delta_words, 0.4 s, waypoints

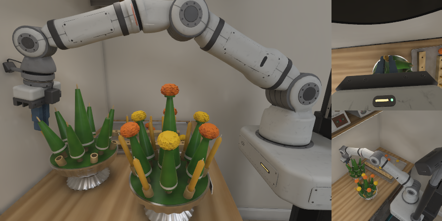R -357 166 456, -21 97 10, 5 -9 99, 11. Base. Camera 1156, 0 26 96, 100 0 0

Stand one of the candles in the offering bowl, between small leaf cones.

R right 8 down 23 away 2 ccw 1 close 1
